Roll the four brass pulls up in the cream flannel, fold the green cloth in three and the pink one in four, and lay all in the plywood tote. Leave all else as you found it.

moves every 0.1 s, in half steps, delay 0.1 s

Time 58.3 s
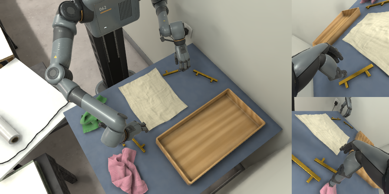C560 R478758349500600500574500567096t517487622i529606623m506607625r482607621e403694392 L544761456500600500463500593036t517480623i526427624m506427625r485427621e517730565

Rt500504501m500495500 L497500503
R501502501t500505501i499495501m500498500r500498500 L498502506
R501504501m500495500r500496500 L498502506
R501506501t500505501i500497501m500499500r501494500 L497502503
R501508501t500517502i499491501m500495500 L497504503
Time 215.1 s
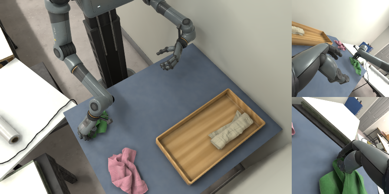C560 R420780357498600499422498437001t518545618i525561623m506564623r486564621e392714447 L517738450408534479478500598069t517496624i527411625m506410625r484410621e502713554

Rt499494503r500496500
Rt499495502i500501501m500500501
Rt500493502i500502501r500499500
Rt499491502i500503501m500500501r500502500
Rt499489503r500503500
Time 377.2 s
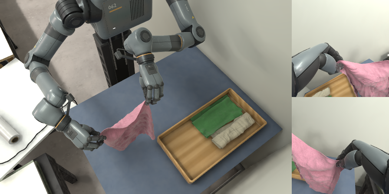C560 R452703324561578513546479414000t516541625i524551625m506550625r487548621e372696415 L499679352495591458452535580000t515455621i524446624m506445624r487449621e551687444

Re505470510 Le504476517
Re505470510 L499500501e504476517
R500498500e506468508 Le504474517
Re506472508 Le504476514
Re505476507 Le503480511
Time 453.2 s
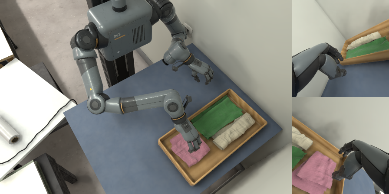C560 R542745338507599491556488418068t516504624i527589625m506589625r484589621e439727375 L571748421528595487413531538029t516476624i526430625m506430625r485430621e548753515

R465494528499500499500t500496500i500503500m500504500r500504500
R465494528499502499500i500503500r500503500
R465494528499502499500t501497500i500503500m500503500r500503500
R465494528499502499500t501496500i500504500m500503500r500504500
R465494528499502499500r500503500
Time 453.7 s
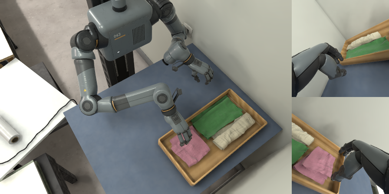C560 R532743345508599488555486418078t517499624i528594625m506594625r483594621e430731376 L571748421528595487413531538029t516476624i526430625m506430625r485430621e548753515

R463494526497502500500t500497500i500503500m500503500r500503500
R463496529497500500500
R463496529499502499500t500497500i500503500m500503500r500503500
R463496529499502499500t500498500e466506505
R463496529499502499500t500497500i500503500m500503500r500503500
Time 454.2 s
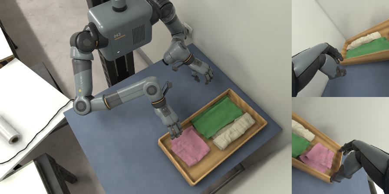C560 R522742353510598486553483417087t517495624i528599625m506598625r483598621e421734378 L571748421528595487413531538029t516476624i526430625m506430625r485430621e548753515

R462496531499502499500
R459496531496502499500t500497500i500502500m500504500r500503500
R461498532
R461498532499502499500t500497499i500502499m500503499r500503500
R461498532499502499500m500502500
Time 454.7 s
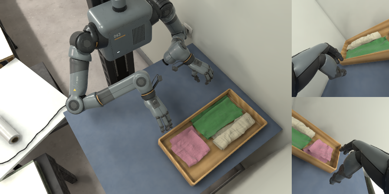C560 R512741361511598483552480417094t517492623i529602625m506602625r483602621e413736381 L571748421528595487413531538029t516476624i526430625m506430625r485430621e548753514

R459498531499502499500r500502500
R459500531499502499500t500498500i500504499m500502501r500502500e462500512
R459500534t500499500m500501500r500501500e464504516
R466498532499500499500t500498499i501506498m500502499r500502500e483538546
R472498529497500497500m500502500r500502500e519596611
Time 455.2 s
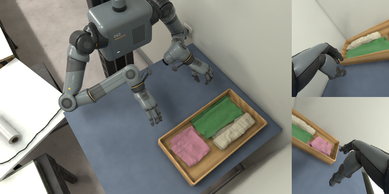C560 R501740371513597481550477417096t516489622i529603624m506605625r482605621e402741388 L571748421528595487413531538029t516476624i526430625m506430625r485430621e548753515

R476498521m500502500r500502500e547612646
R478500515497502500500e551582639
R486500506e535542587
R494500500499502501500e516514533
hold
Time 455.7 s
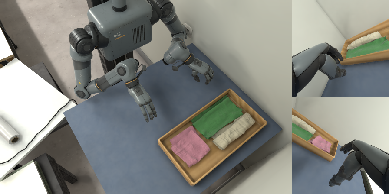C560 R496740374513597479549475417096t516488622i529604624m506607625r482607621e411759416 L571748421528595487413531538029t516476624i526430625m506430625r485430621e548753515

hold
hold
hold
hold
hold
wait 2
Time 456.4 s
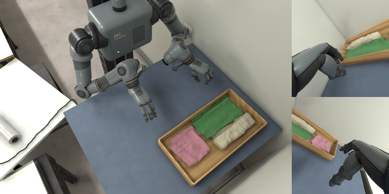C560 R496740374513597479549475417096t516488622i529604624m506607625r482607621e411759416 L571748421528595487413531538029t516476624i526430625m506430625r485430621e548753515

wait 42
Lt500504500i500496500m500496499r500496500
Lt500510500i501491500m500491499r499491500
Lt500515500i501486500m500486500r499487500
Lt500517500i502484500m500483500r499485500
Lt500518500i502483500m500482500r498483500
Lt501517500i502482500m500482500r499484500
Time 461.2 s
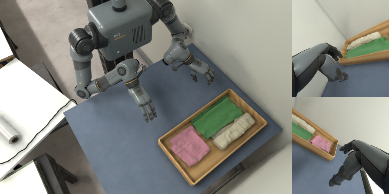C560 R496740374513597479549475417096t516488622i529604624m506607625r482607621e411759416 L571748421528595487413531538068t516495624i527411625m506411625r484412621e548753515

Lt501518498i501486500m500482500r498481500
hold
Li501495498
Li500497499
hold
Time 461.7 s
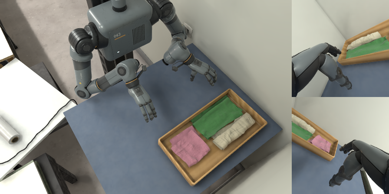C560 R496740374513597479549475417096t516488622i529604624m506607625r482607621e411759416 L571748421528595487413531538096t517512622i529395624m506393625r482393621e548753515

hold
hold
hold
hold
hold
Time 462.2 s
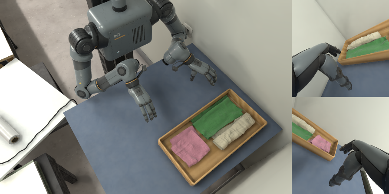C560 R496740374513597479549475417096t516488622i529604624m506607625r482607621e411759416 L571748421528595487413531538096t517513622i529394624m506393625r482393621e548753515

hold
hold
hold
hold
hold
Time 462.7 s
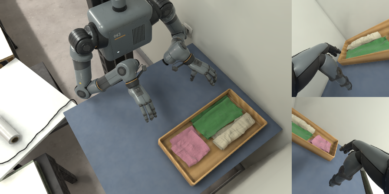C560 R496740374513597479549475417096t516488622i529604624m506607625r482607621e411759416 L571748421528595487413531538096t517513622i529394624m506393625r482393621e548753515

done
